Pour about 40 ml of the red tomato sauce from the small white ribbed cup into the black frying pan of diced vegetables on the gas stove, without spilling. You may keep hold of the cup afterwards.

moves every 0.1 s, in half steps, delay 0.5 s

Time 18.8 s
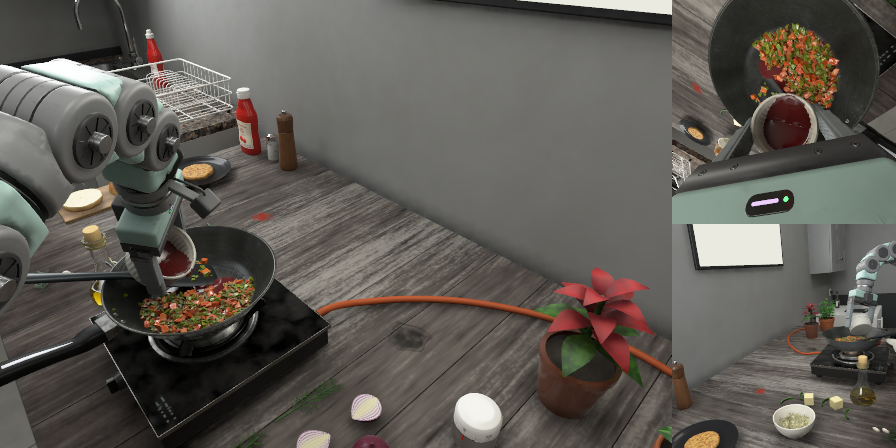C533 R435605383489595530493530405089e433541307

R500488500488500468500
R499486503488500468500
R500488500487500469500
R500488500487500469500
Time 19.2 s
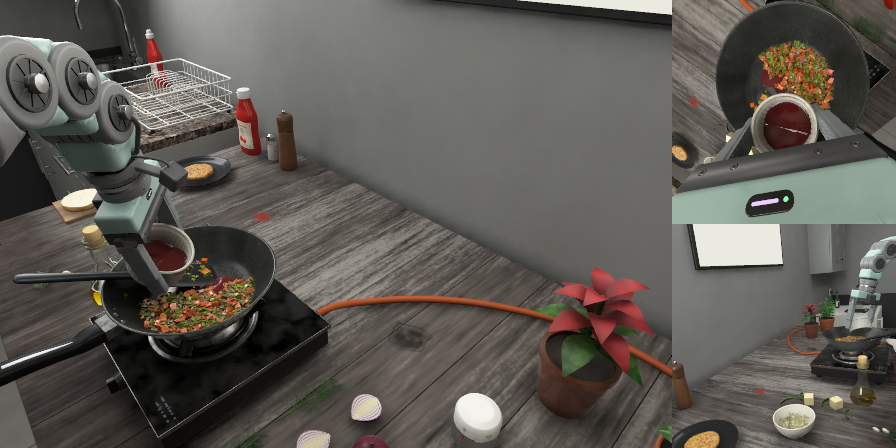C533 R435604383511597521499521402089e424532312

R502490499487500469500e437492536
R502492499487500469500
R501494497487500471500e438506533
R502492499492500482500
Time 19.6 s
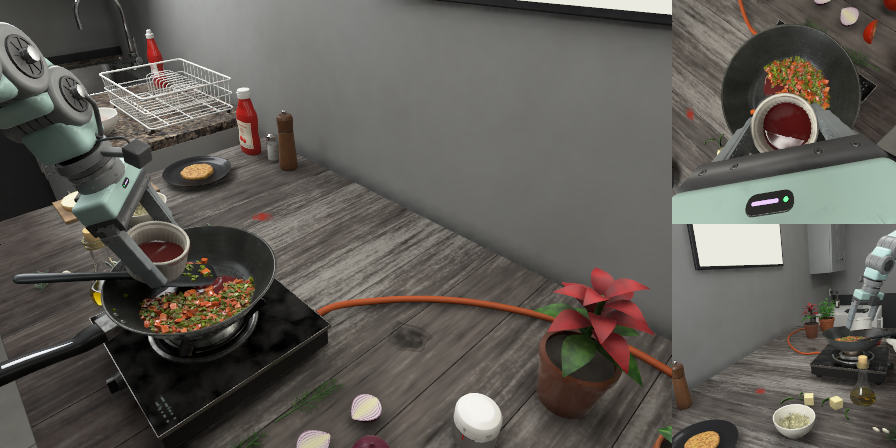C533 R436602383537592511504510401089e413525319

hold
hold
hold
hold
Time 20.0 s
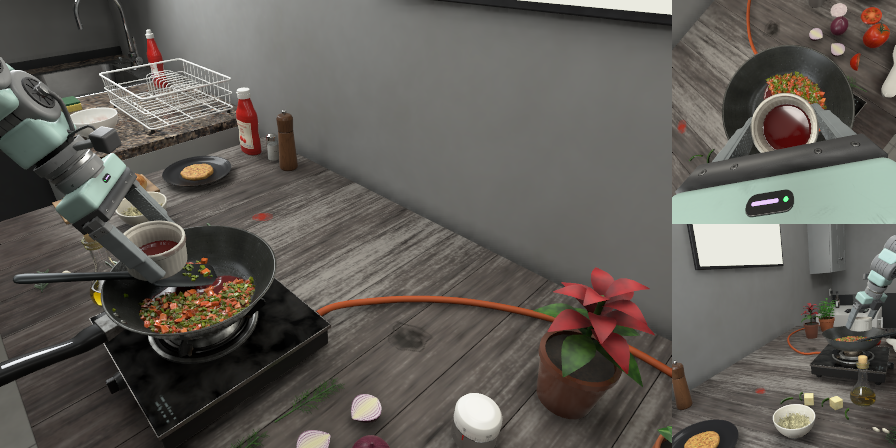C533 R436600382554584504505501400089e400524327

hold
hold
hold
hold
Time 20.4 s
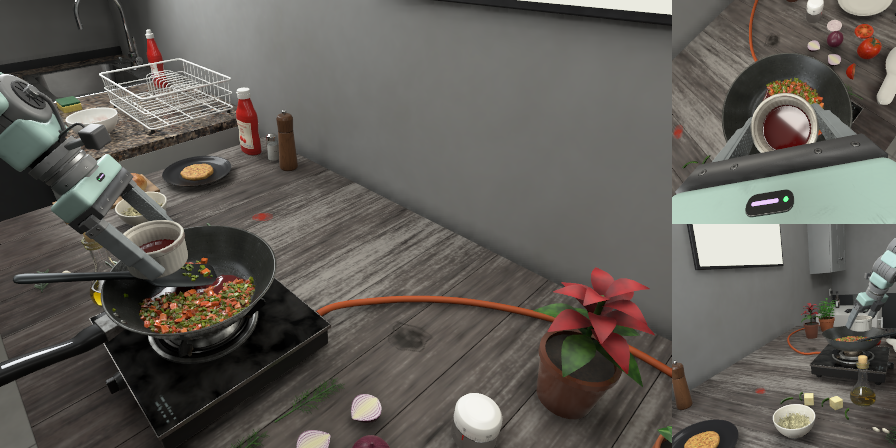C533 R436600382556583503505500400089e398524328

hold
hold
hold
hold
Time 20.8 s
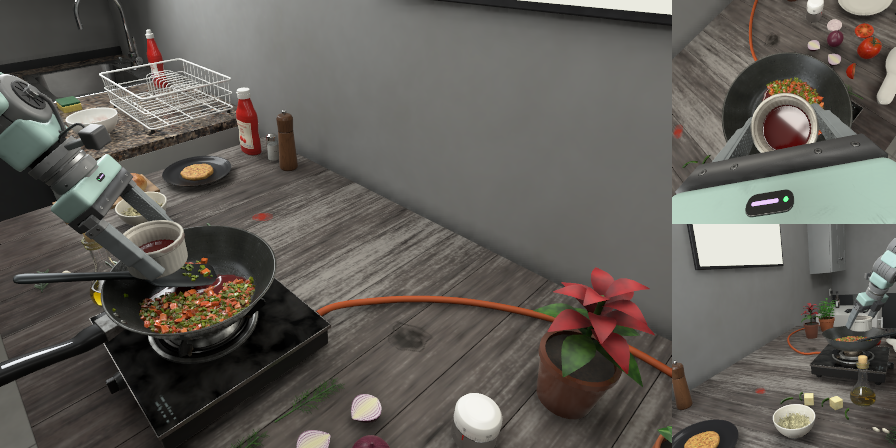C533 R436600382556583503505500400089e398524328

hold
hold
hold
hold
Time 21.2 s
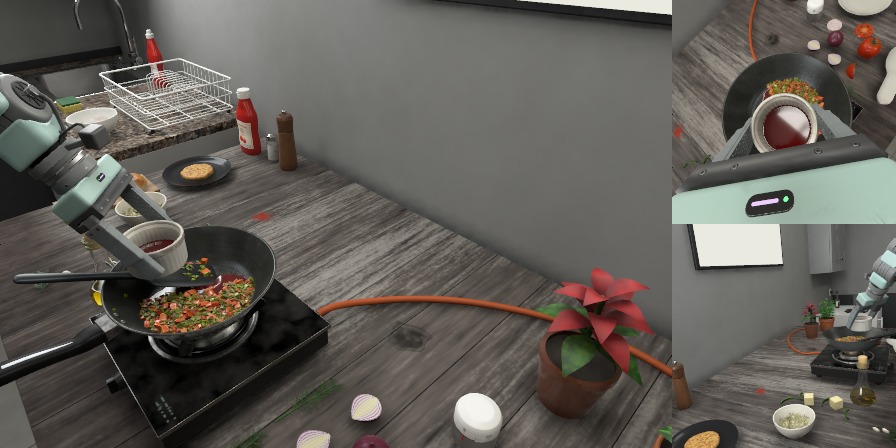C533 R436600382556583503505500400089e398524328

hold
hold
hold
hold
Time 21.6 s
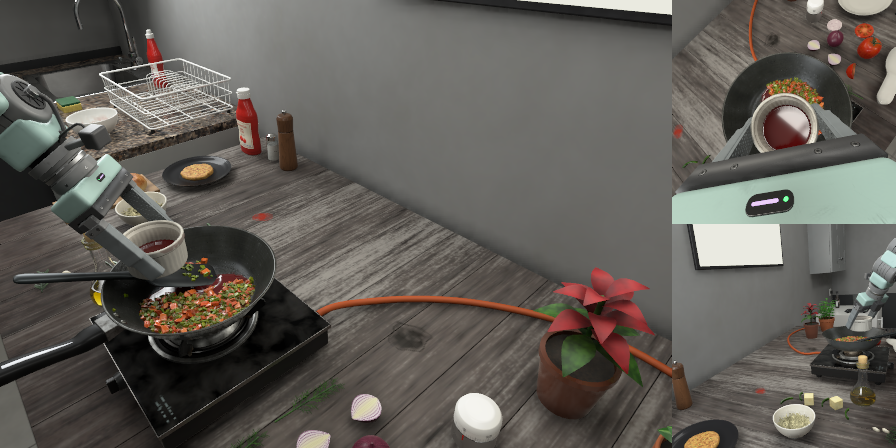C533 R436600382556583503505500400089e398524328

hold
hold
hold
hold
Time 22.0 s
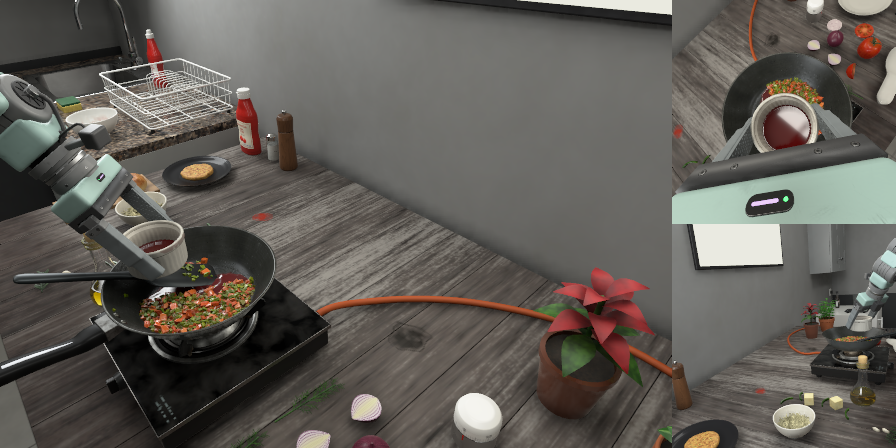C533 R436600382556583503505500400089e398524328

hold
hold
hold
hold
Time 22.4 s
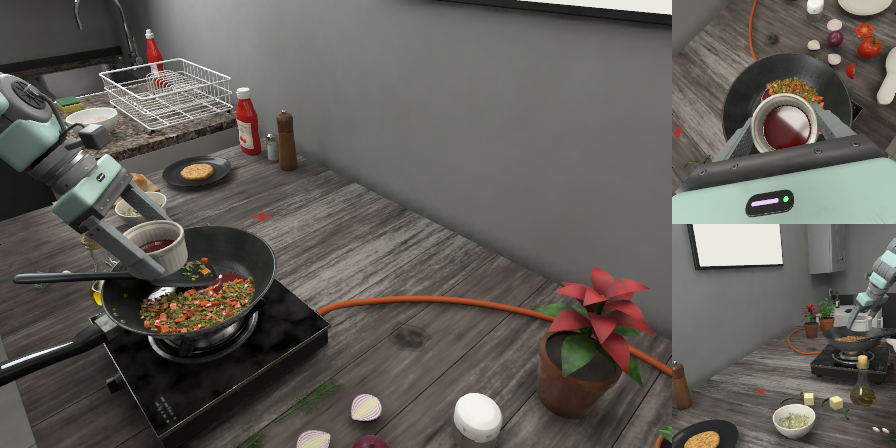C533 R436600382556583503505500400089e398524328

hold
hold
hold
hold
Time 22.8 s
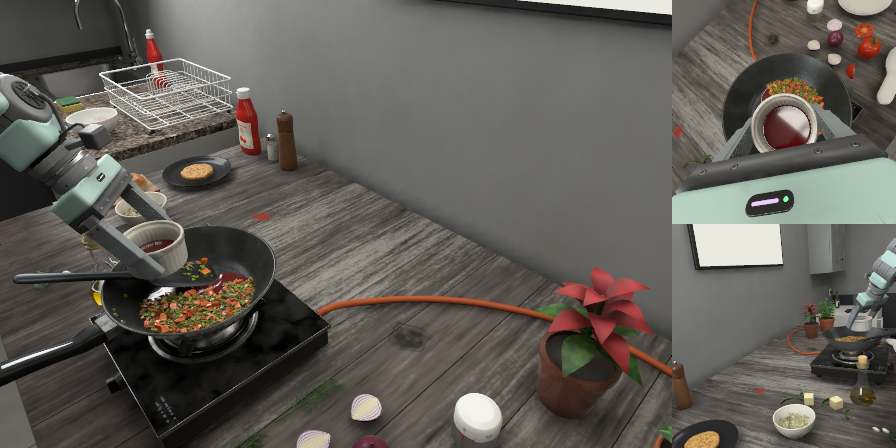C533 R436600382556583503505500400089e398524328

hold
hold
hold
hold
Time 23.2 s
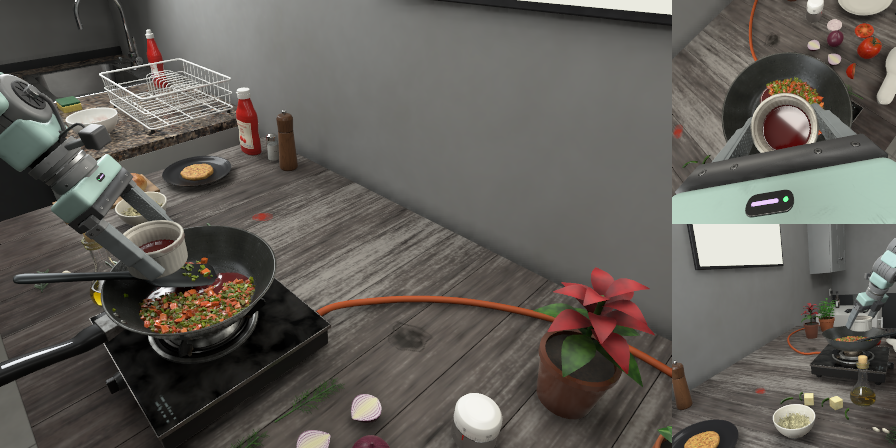C533 R436600382556583503505500400089e398524328

hold
hold
hold
hold
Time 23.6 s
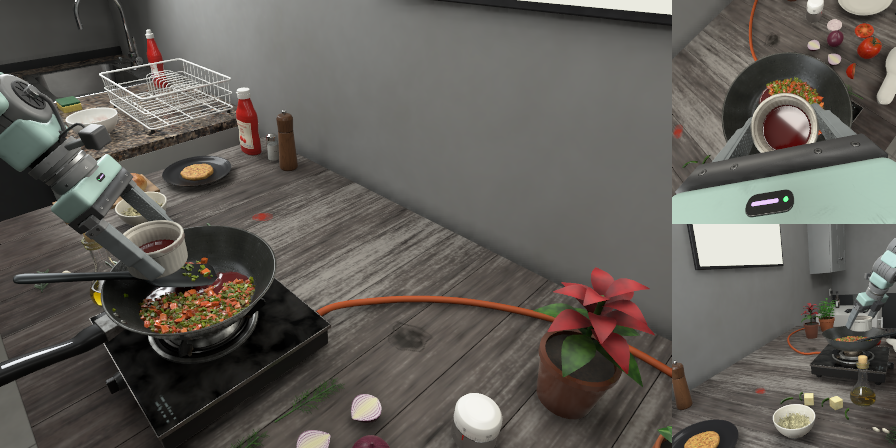C533 R436600382556583503505500400089e398524328

hold
hold
hold
hold
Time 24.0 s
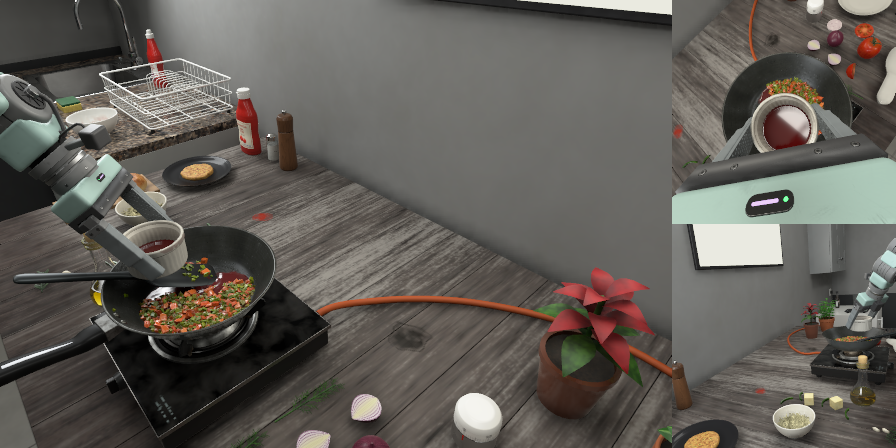C533 R436600382556583503505500400089e398524328

hold
hold
hold
hold
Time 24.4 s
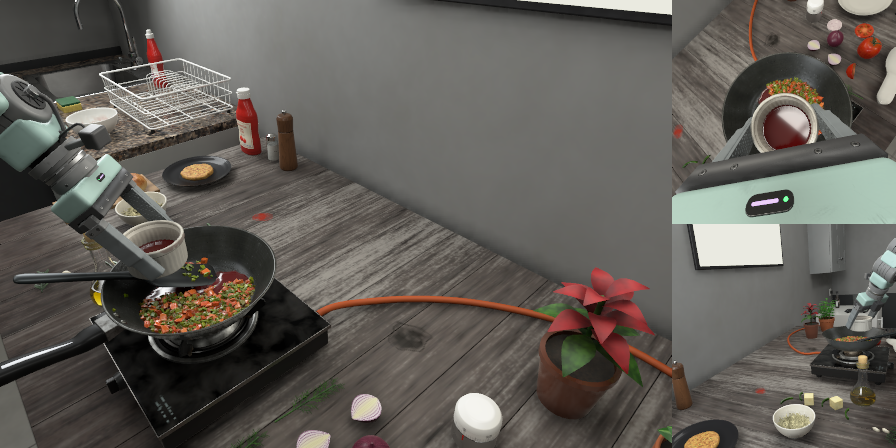C533 R436600382556583503505500400089e398524328

hold
hold
hold
hold
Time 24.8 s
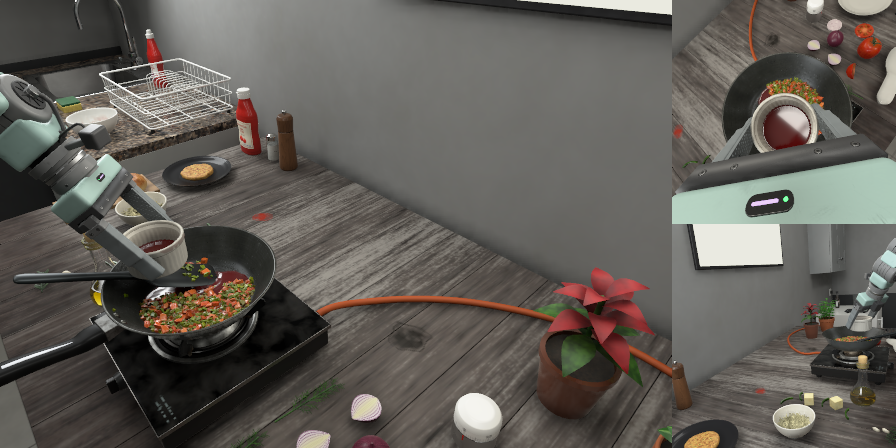C533 R436600382556583503505500400089e398524328

hold
hold
hold
hold
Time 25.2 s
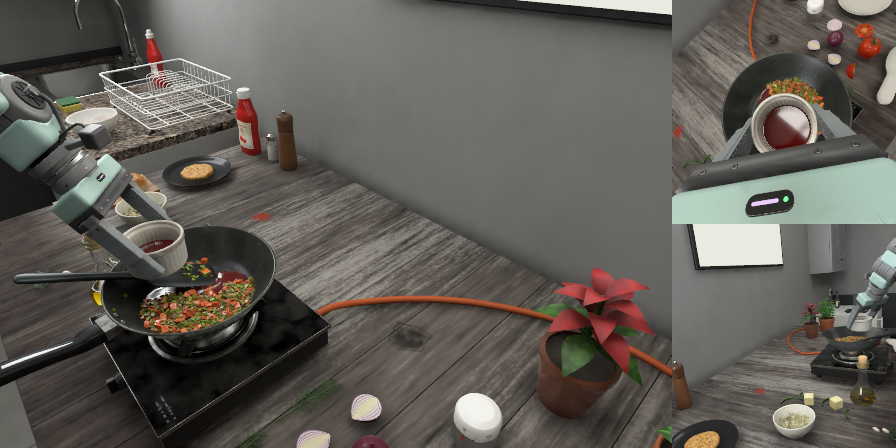C533 R436600382556583503505500400089e398524328

hold
hold
hold
hold
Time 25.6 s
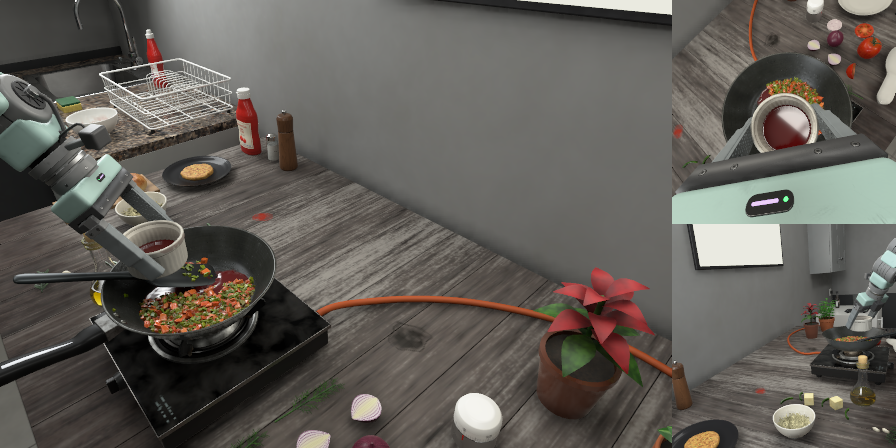C533 R436600382556583503505500400089e398524328

hold
hold
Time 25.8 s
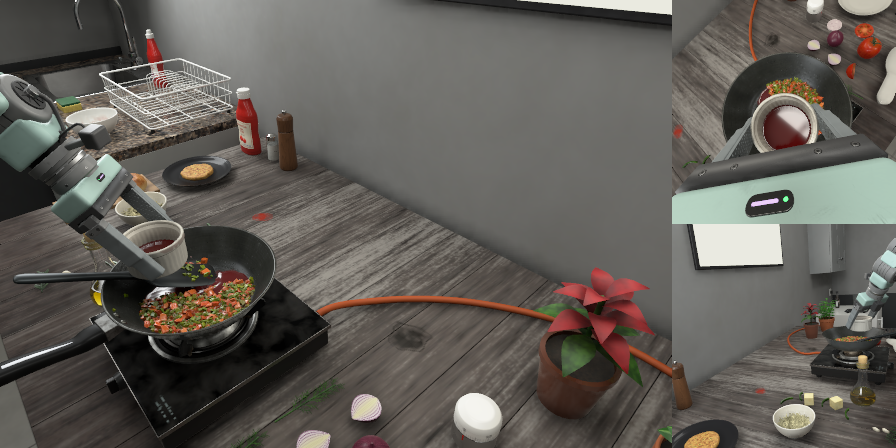C533 R436600382556583503505500400089e398524328

hold
hold
hold
hold
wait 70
done
